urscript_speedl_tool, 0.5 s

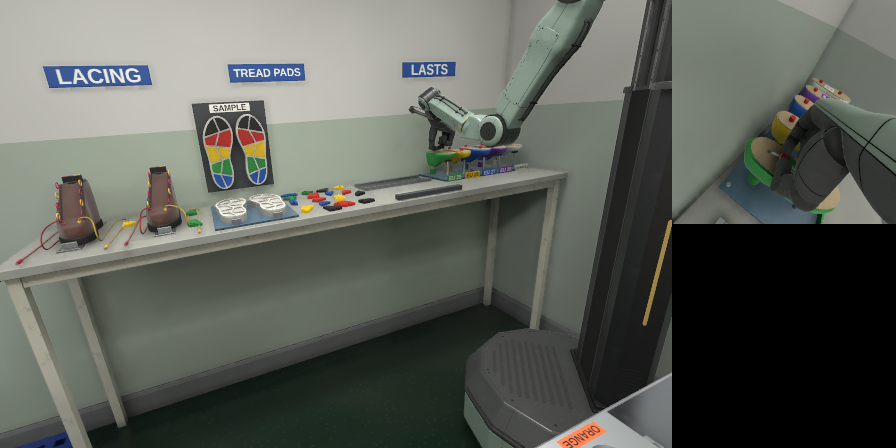R 443 176 1520, -9 98 19, 84 -3 54, 0, tips 23 41 128, 25 68 130, 8 53 81, -13 50 72. Base. Camera 1111, -2 31 95, 100 7 0

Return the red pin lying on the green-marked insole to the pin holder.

speedl(in_tool([-0.018, -0.022, -0.046, -0.12, -0.14, -0.17]), a=5)
rq_move(255)
set_thumb([0.000, 0.000, 0.000])
set_index([0.000, 0.000, 0.000])
set_middle([0.000, 0.000, 0.000])
set_ring([0.000, 0.000, 0.000])
set_base([0.000, 0.000, 0.000])
